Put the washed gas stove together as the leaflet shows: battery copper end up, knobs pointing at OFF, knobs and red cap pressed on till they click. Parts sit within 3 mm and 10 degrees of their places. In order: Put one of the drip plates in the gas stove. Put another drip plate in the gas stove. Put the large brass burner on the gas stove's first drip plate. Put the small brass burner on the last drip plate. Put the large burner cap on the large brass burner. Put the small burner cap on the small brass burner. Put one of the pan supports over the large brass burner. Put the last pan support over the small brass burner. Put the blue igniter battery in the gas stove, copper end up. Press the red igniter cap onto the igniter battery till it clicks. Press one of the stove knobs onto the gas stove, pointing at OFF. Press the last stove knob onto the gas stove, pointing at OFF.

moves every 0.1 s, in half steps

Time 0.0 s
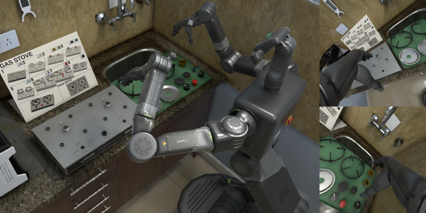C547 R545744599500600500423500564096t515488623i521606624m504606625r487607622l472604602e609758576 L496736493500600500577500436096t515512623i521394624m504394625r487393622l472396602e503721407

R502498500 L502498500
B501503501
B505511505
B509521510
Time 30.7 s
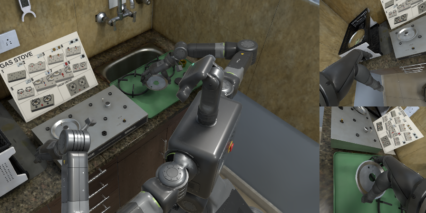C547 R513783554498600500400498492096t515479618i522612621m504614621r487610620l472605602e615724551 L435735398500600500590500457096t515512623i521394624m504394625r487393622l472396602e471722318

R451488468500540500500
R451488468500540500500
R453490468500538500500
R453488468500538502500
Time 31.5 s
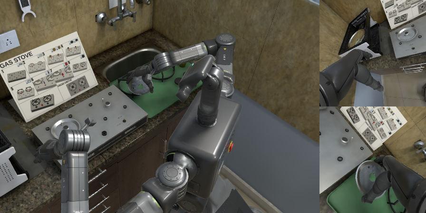C547 R492779541497600501412497547096t515479618i522612621m504614621r488610620l472605602e591723559 L435735398500600500590500457096t515512623i521394624m504394625r487393622l472396602e471722318

R453490466500538500500
R453490468500538500500
R453490468500538500500
R451488468500540500500
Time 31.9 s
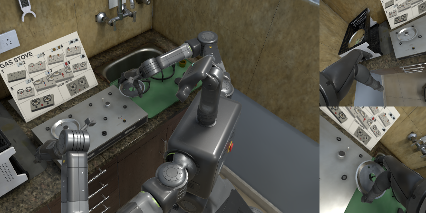C547 R482777534498600502428497570096t516479618i522612621m504614621r488610620l472605602e570722560 L435735398500600500590500457096t515512623i521394624m504394625r487393622l472396602e471722318

R453488468500538500500e394490482
R453488468500538500500e398488476
R453490468500538500500
R453490468500538500500
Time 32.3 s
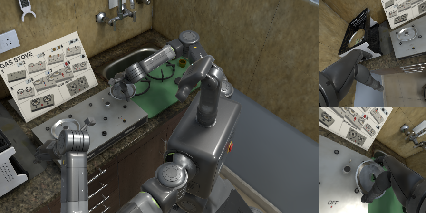C547 R472775527499600502451497587096t516479618i522612621m504614621r488610620l472605602e548721556 L435735398500600500590500457096t515512623i521394624m504394625r487393622l472396602e471722318

R455492469500538500500
R453494470500538500500
R453498468500536500500e418492448
R455502467500536500500m501495502r500495502e424478446
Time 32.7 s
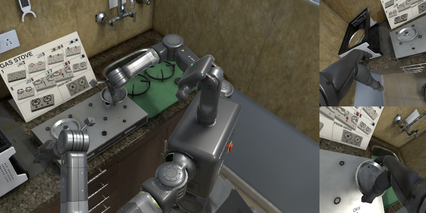C547 R461774520499600502477498597096t516479618i522612621m504614621r488610620l472605602e530721547 L435735398500600500590500457096t515512623i521394624m504394625r487393622l472396602e471722318

R460508471502536500500e431474445
R468520476502534500500e442484448
R479522486500526502500t497504501r501494502e459488459
R492522495500516502500e478496478
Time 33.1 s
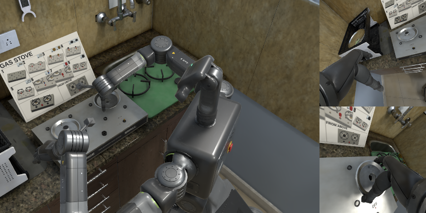C547 R455779516500600503499497600096t516479618i522612621m504613622r487610620l472605602e518717536 L434735398500600500590500457096t515512623i521394624m504394625r487393622l472396602e471722318

R500516500e491498491
R504510502e498502498
Re500500500
hold
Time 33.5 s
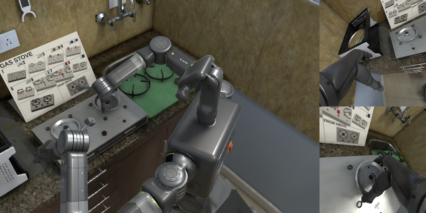C547 R455781516500600503501497600096t515479618i522612621m504613622r488610620l472605602e517717535 L435735398500600500590500457096t515512623i521394624m504394625r487393622l472396602e471722318

hold
hold
R502498500498500500500
R502500502
R504500506500502504500
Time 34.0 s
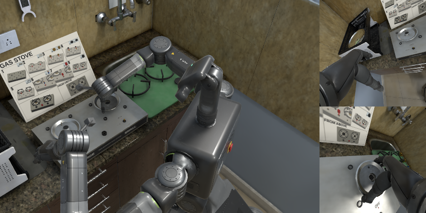C547 R455781516500600503500497600096t515479618i522612621m504613622r488610620l472605602e517717535 L435735398500600500590500457096t515512623i521394624m504394625r487393622l472396602e471722318

R504502506
R504506504
R504508502
R502508500
